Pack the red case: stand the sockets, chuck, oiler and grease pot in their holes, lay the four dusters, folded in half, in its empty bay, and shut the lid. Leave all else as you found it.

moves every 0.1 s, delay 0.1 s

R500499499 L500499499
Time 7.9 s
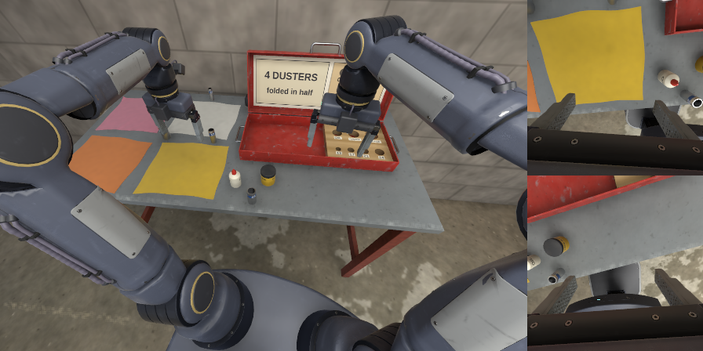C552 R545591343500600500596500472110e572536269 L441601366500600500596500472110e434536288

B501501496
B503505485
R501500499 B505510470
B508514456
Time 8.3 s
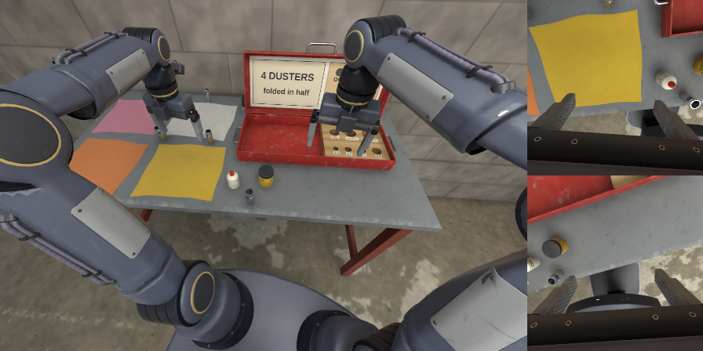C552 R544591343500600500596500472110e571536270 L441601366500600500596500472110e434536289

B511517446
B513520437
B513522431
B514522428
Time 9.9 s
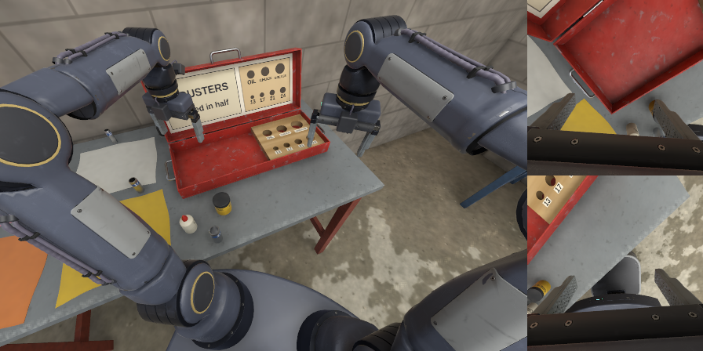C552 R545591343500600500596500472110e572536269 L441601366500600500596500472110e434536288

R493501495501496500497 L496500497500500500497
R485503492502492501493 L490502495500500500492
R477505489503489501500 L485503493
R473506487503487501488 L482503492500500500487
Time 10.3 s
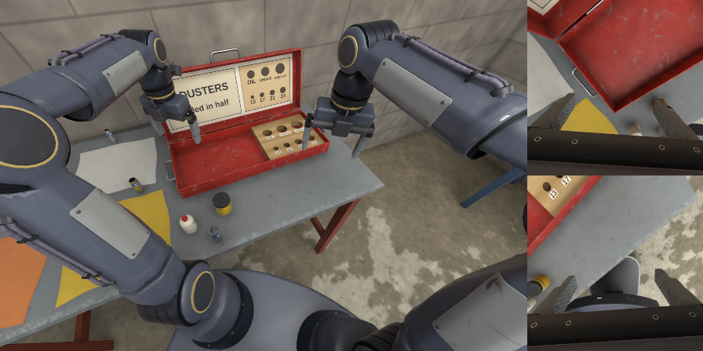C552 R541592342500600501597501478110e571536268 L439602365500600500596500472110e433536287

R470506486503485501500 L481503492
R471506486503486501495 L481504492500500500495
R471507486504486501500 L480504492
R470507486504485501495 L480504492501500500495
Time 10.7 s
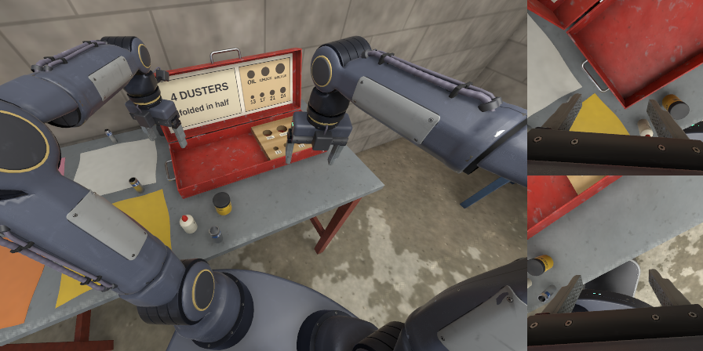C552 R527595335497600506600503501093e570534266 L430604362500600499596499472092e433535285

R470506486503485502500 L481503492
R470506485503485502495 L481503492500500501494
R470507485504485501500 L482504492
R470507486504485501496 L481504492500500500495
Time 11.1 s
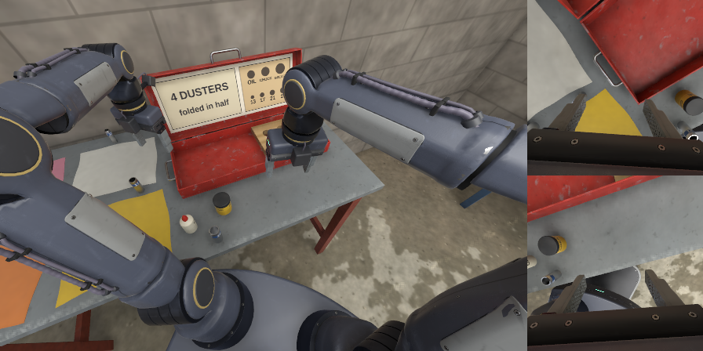C552 R514598329493599510597504524083e569534264 L421606359500600500596500472081e432535282

R471506486503486501500 L481504492
R471506486503486501495 L481505492500500500493
R470506486503485502500 L482506492
R471507486503485502495 L482506492500500501494
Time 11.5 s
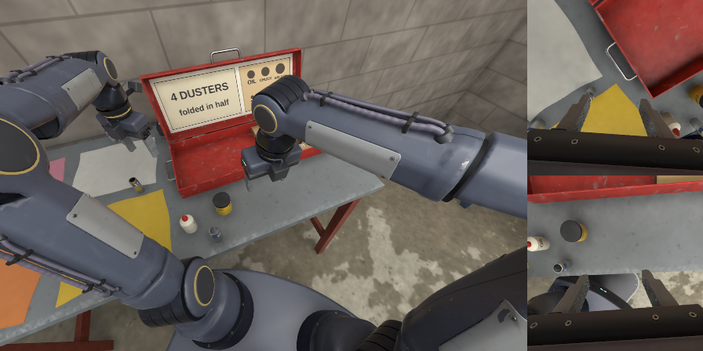C552 R500601324490599514589503545074e566534265 L413609356500600500596500472069e432535281

R472507486503486501500 L483507492
R472507486504486501495 L483508492500500500496
R474509487504486501500 L484509493
R476510487503485502496 L484511493
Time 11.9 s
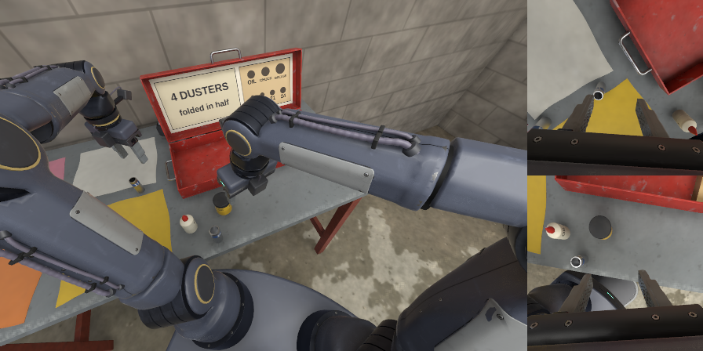C552 R489604319486598515579502561064e562534267 L406612353500600500596500472059e432535281

R477511488503486502500 L485512494
R478513488503488501500 L487513494
R476521487502492500500 L489516494
R474527486 L491518495501500500497
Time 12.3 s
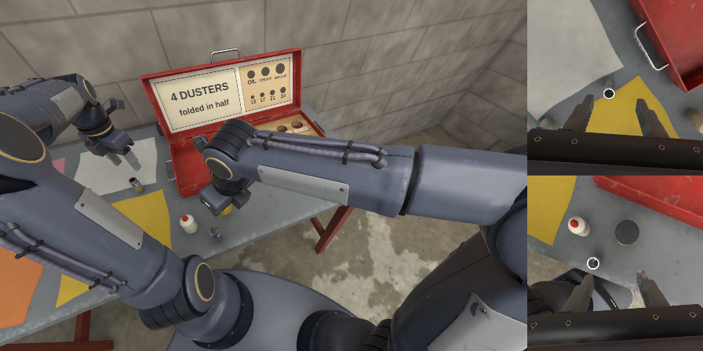C552 R479610314481597516564500576060e558535269 L399617351500600500596500472059e431536283

R478529487 L493516496
R484529490 L495514496
R490524493 L497512498
R493518494500500501500 L498509499
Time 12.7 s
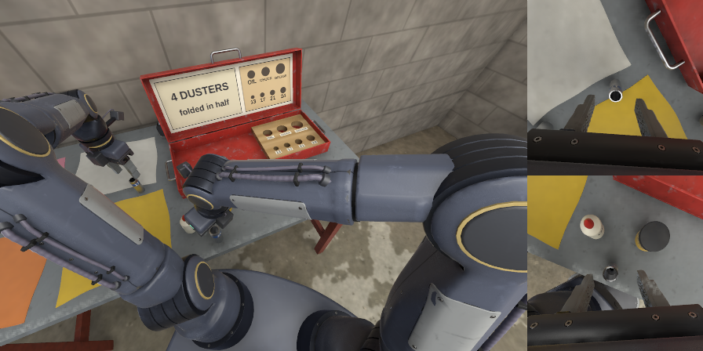C552 R469622309481597516562499578060e549537273 L396625349500600500596500472056e430536285

R496509496 L500504498
R499502498
hold
hold
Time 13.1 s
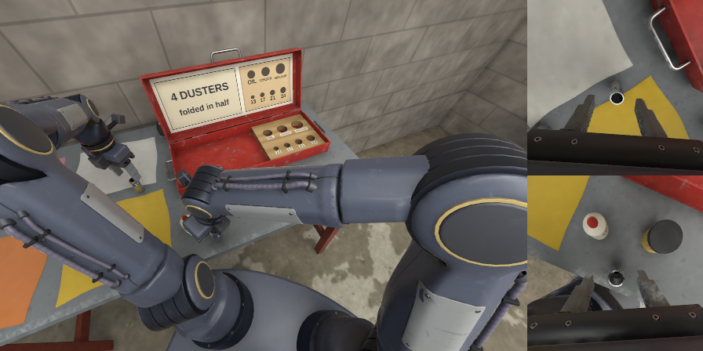C552 R467628307480597516562500578060e546537275 L395628349500600500596500472056e430537286

hold
R501499499
hold
R502498498 L501498498
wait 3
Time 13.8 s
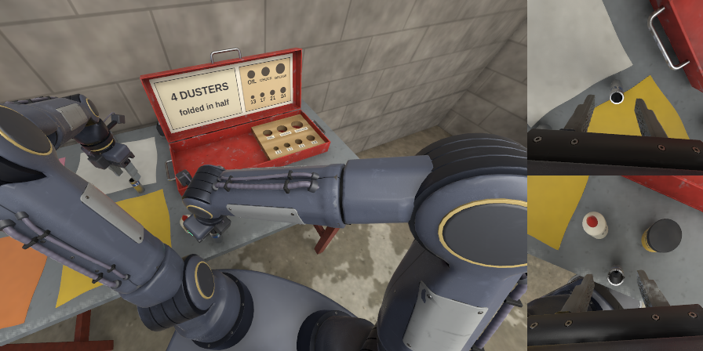C552 R467627307480597516562500578060e546537274 L395628349500600500596500472056e430537286

R500504499500500500497 L501504499500500501497
R500509499500500500492 L501509499
R500514499 L501513499
R501516499500500500488 L501515499500501500491
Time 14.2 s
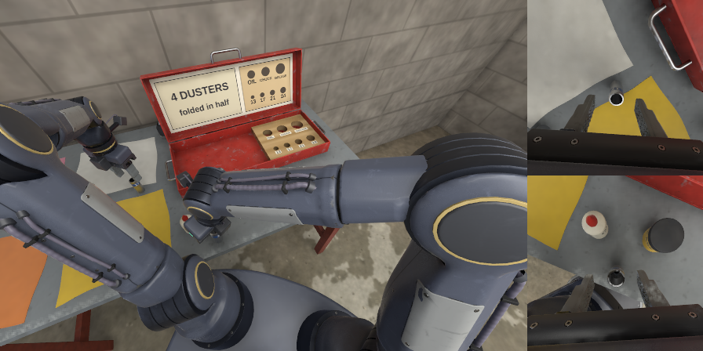C552 R467629307480597516562500578060e545538275 L396629349500600500596501471056e430537287

R500515500 L501516498
R500514500501500500497 L500514499500500500500
R501512499 L500511499
R501508499 L501508498
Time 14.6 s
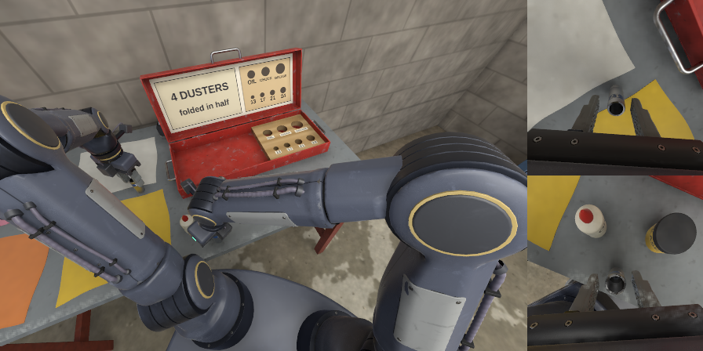C552 R467636307480597516562500578046e542539277 L396637349500600500596500471044e429538290

R500504499
L501500499500500500497
L501499499500500500497
hold
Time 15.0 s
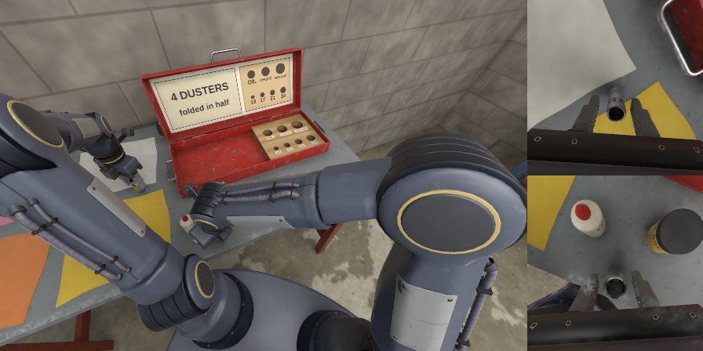C552 R467639308480597517562499578046e541540277 L396639348500600500596500471044e429539291

hold
hold
R501499499500500500460 L500499499500500500460
R501499499500500500460
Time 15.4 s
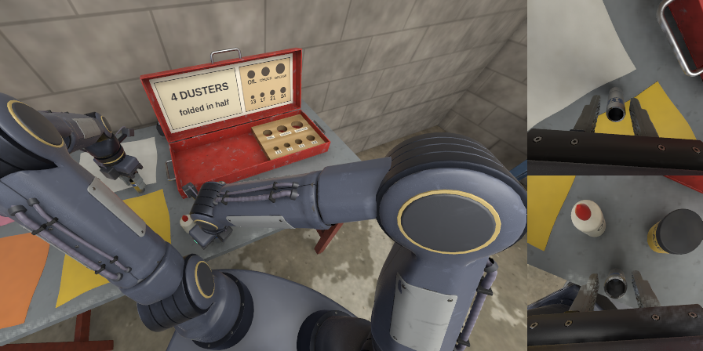C552 R467639308480597517562499578046e541540277 L396639348500600500596500471041e429539291

R501499499500500500460
hold
hold
R500500499500500500465
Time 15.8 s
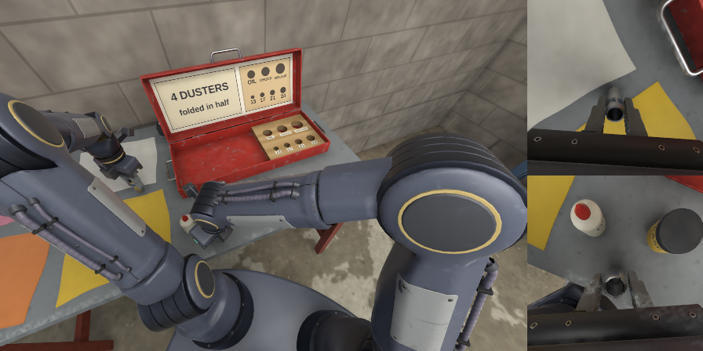C552 R467639308480597516563500578035e541540277 L396639348500600500596500471023e429539291

hold
hold
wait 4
R500489499 L500493499
R500477499 L500487499
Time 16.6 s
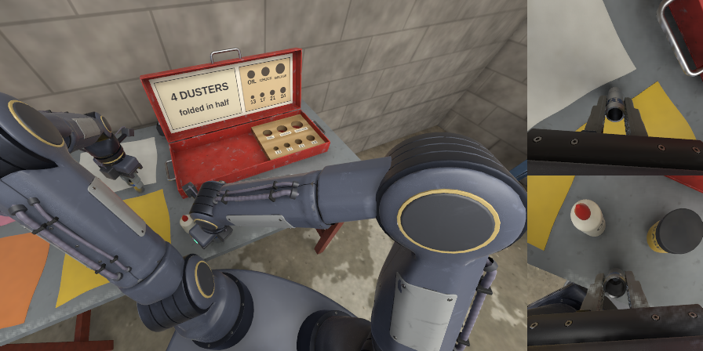C552 R467638307481597516562500578028e541540277 L396639348500600499596500471023e429539291

R501465499 L501480499
R503457500500501501500 L502476499
R507457507500502501500 L501475499
R512462515500503500500 L501475499
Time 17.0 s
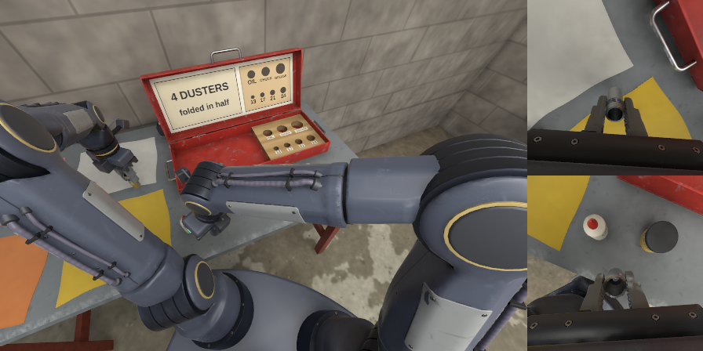C552 R468623308480597516563500578028e547537274 L396630349500600500596500471023e430537288

R518476524500505500500 L503476500
R524488532500507500500 L506476501
R527496535500508500500 L510478502
R528498537501508500500 L514480503
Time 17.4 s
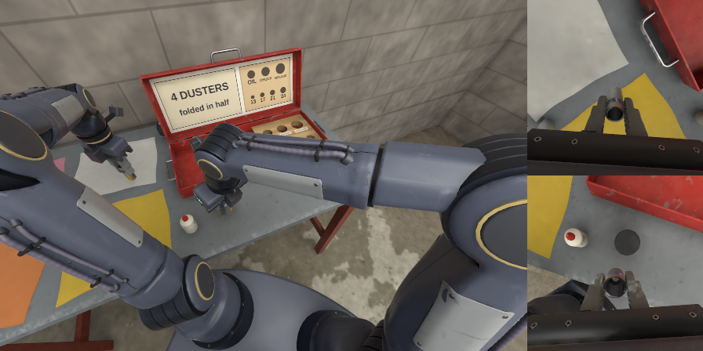C552 R476614320481597517569500572028e553536273 L397621349500600500596500471023e431536284

R527500536501508500500 L518487505
R527501536500508500500 L521492506
R527500536500508500500 L523495506500501500500
R528500536500508500500 L523497506
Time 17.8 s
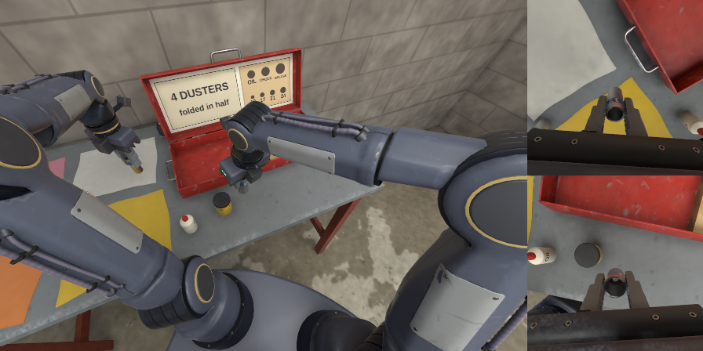C552 R487614336483597520578501563028e557538277 L405616352500600500596500471023e432535281

R527499535501508500500 L523499506
R527499536501508500500 L523500506
R527500536500508500500 L523499507
R527500535500508500500 L524499507500501500500
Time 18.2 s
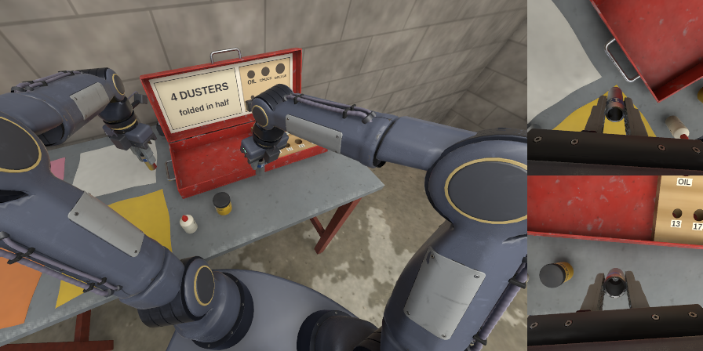C552 R498614351486597522584500554028e559541282 L414616355500600499595500470023e432535281

R527500535501508500500 L524499506
R527499535501508500500 L524499506
R527500535500507500500 L523499506
R527500536500507500500 L523499506
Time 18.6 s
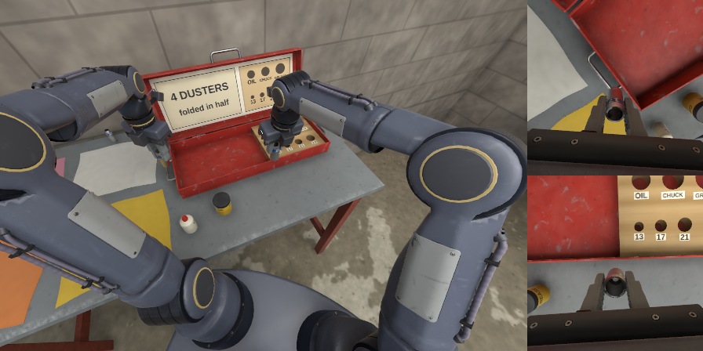C552 R509615367488597523590500544028e559545289 L424616358499600499595500469023e432535283

R527500536500508500500 L522499506
R527499535501508500500 L523499506500501500500
R527499536501508500500 L524499507
R526500535500508500500 L522499506
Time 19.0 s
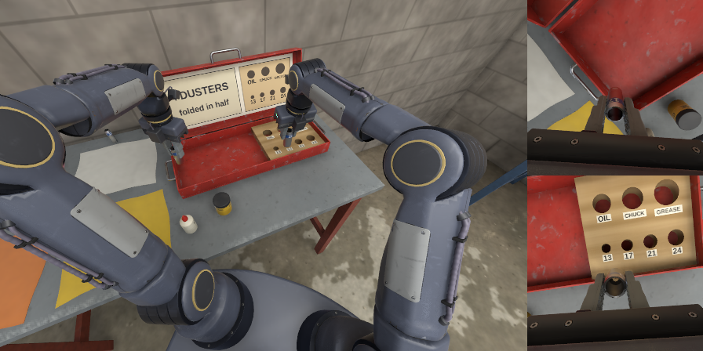C552 R522615385491597524595501532028e559553298 L435616362499600499595500468023e433536286

R526503534500509500500 L522499506
R525507532501508500500 L523499506
R519516524501505499500 L521499505
R512523515501503499500 L519499505501501500500
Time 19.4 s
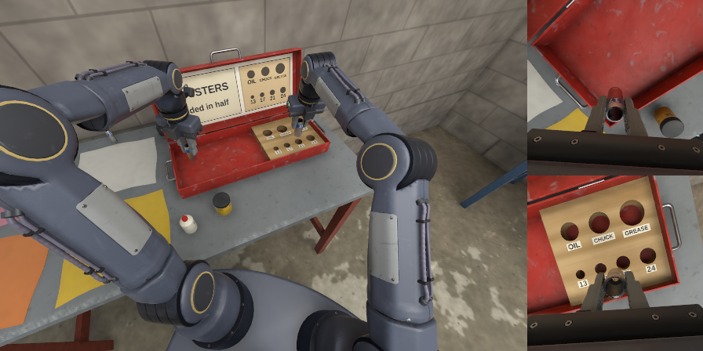C552 R533618400494597525598500521028e556565308 L444616365499600499595500468023e434536290

R505523506501501500500 L515499504
R502519501 L511499502
R501510499 L506499500
R501502498
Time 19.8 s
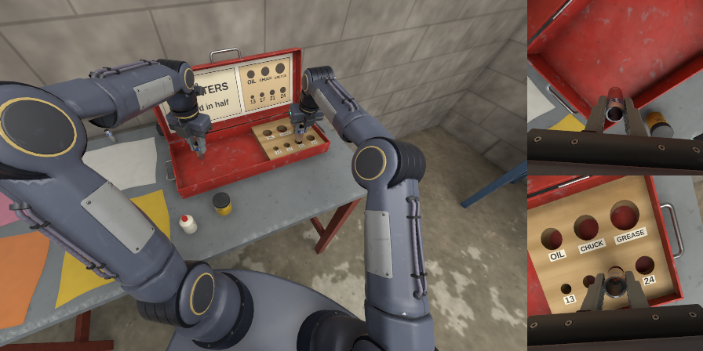C552 R534628403495597525598500519028e557570312 L450616367499600500595501468023e435537292

hold
hold
R500499499
R500501499
R500502499
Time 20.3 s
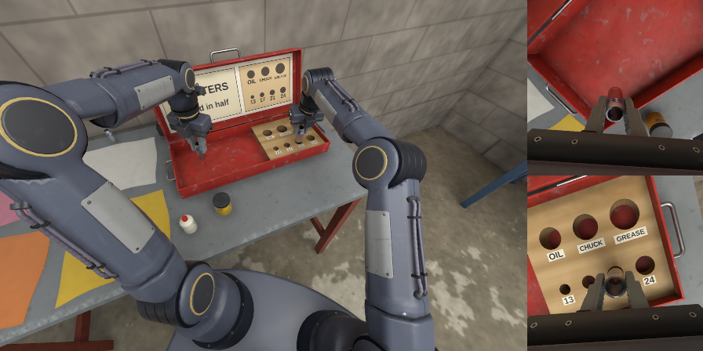C552 R535628403495597525598500519028e557570312 L450616367499600500595501468023e435537292

R500503499
R501504499
R501504499
R501503499
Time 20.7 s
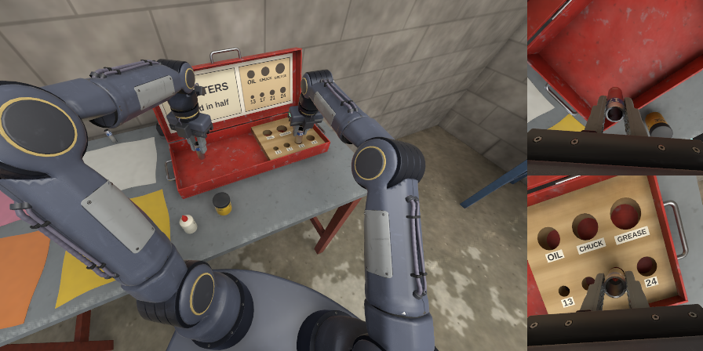C552 R534630403495597525598500519028e557571312 L450616367499600500595501468023e435537292

R500503498
R500504498
R501503499
R501503499
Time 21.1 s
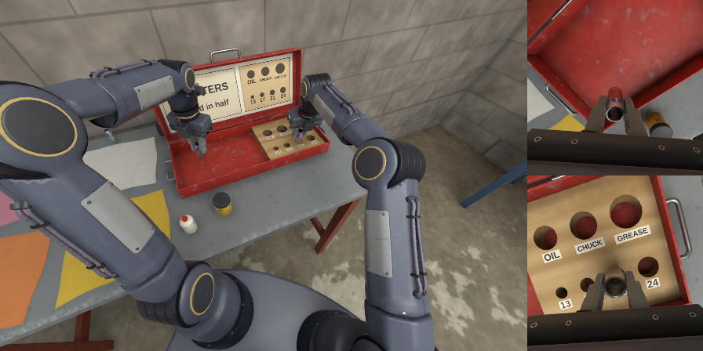C552 R534632403495597525598500519028e557571312 L450616367499600500595501468023e435537292

R501504499
R500504498
R500503498
R500503499
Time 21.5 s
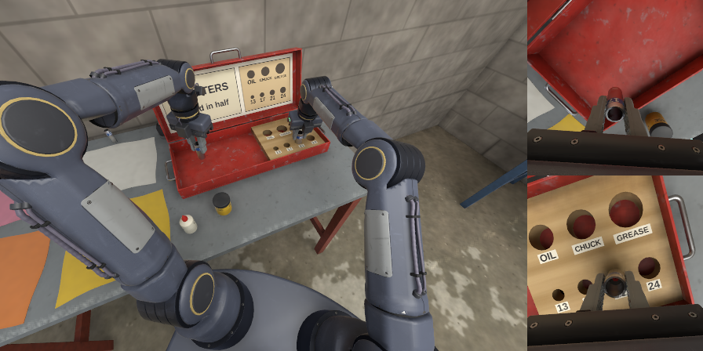C552 R534635403495597525598500519028e557571312 L450616367499600500595501468023e435537292

R501504499
R501504498
R501503498
R501503499
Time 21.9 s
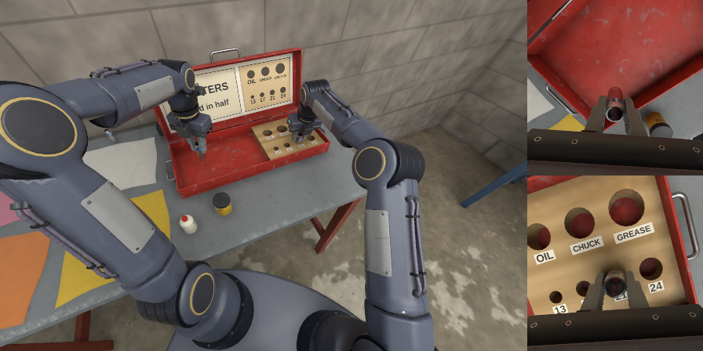C552 R534637403495597525598500519028e558572313 L450616367499600500595501468023e435537292

hold
R501499499
hold
hold
hold
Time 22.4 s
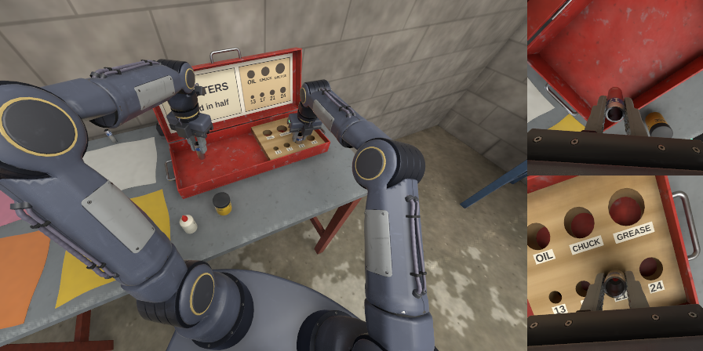C552 R535637403495597525598500519028e558572313 L450616367499600500595501468023e435537292

hold
hold
R500499499500500500516
hold
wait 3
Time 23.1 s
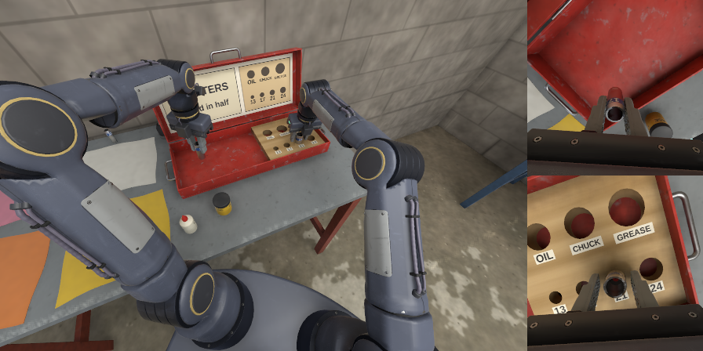C552 R534637403495597525598500519043e558572313 L450616367499600500595501468023e435537292

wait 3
R501489498
R501478498500500500503
R502467494
R505462489500500500506
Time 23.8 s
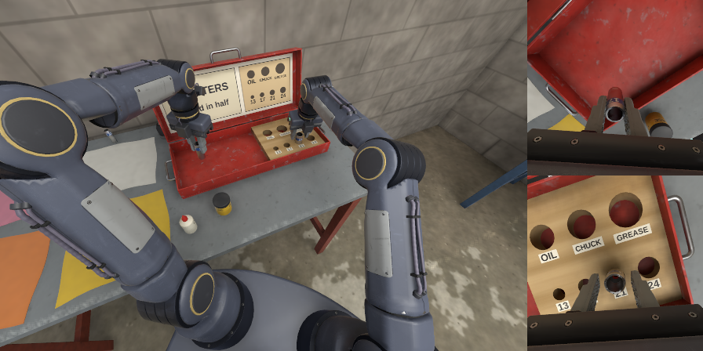C552 R534632403495597525598500519044e557571312 L450616367499600500595501468023e435537292

R509463478498502500500
R512473469495503500504
R514481463494503499500
R516486459494503499504
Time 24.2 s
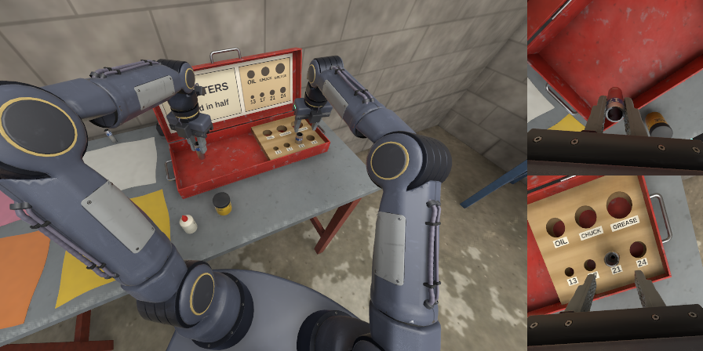C552 R538618395496597522599500517054e560562306 L450616367499600500595500468023e435537292

R517488458495503499500
R517489458494503500504
R516489458494503500500
R516489458494503499504
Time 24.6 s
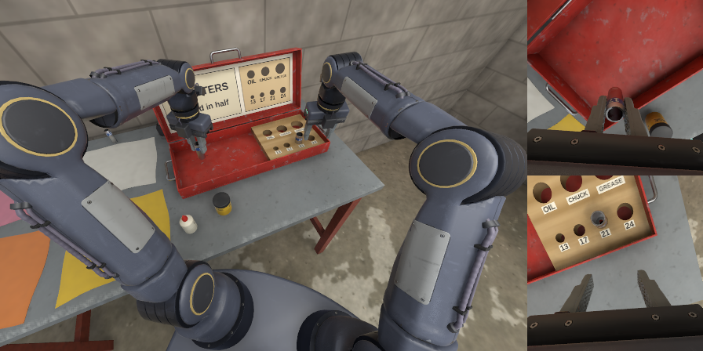C552 R544613379498599515599500513062e567550293 L450616367499600500595500468023e435537293

R516489458494502499500
R515489459494502500503
R514490462495503500500
R513491466495503499500
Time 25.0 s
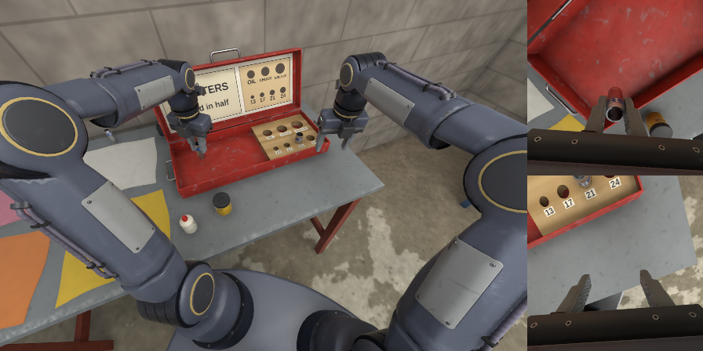C552 R551609362499600507600500509069e573542281 L450616367499600500595500468023e435537293

R510493473
R508494480497501500500
R505496489
R502499496
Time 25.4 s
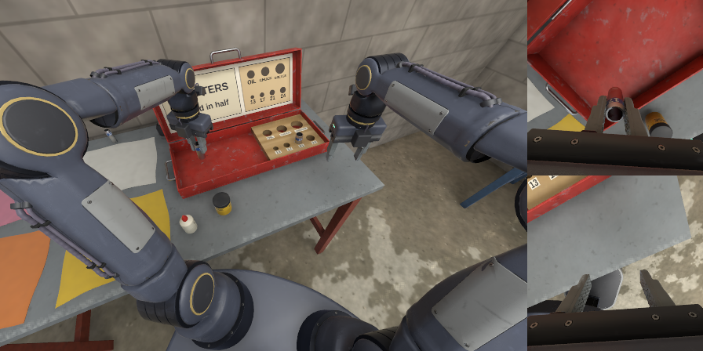C552 R556605348500600501600500506069e576538272 L450616367499600500595501468023e435537293

hold
hold
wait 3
R499499499
hold
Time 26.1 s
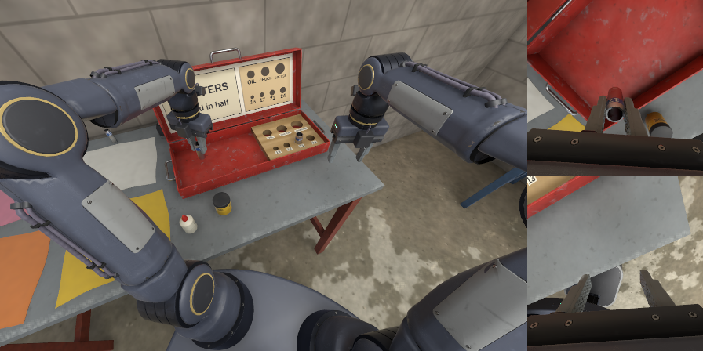C552 R556605347500600500600500506069e576538272 L450616367499600500595501468023e435537293

hold
hold
L510499503
L521499507
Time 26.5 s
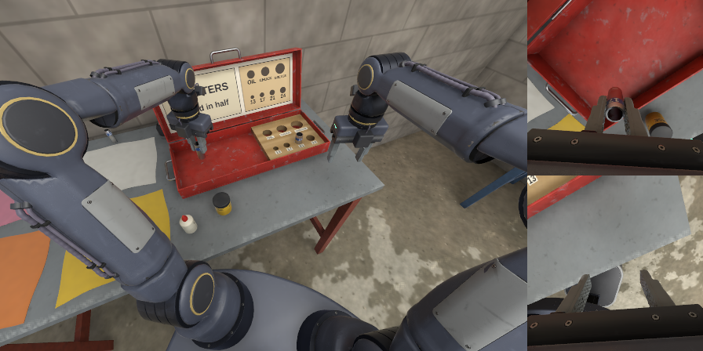C552 R556605347500600500600500506069e576538272 L450616367499600500595501468023e435537293

R501500499 L532499512
L539499515
L541499515
L543499515
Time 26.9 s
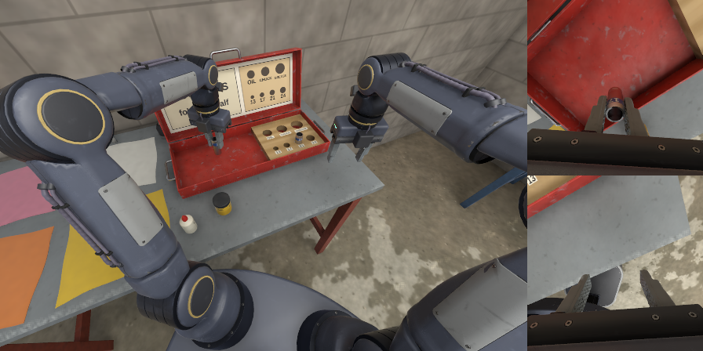C552 R556605347500600500600500506069e576538272 L462617372499600500595501468023e439538300

L542499516
L541500516
L542500516
L543499516
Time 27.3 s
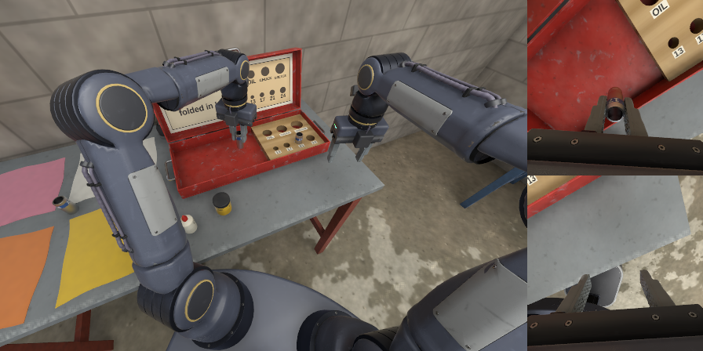C552 R556605347500600500600500506069e576538271 L480617380499600500595501468023e447542311

L541499515
L542499516500500499500
L541499516
L541500515
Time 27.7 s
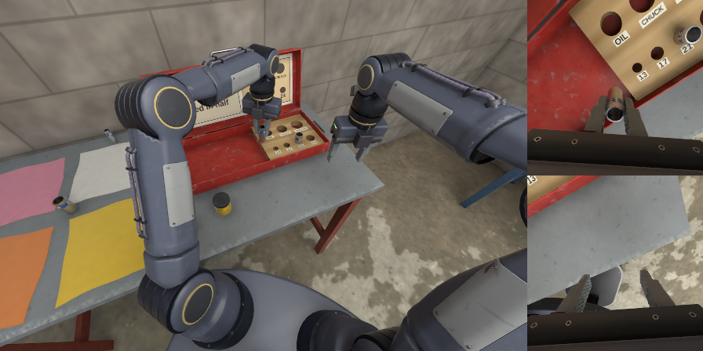C552 R556605347500600500600500506069e576538271 L501617388500600499595500468023e459548321

L541502515
L539505515
L531513512
L521521508
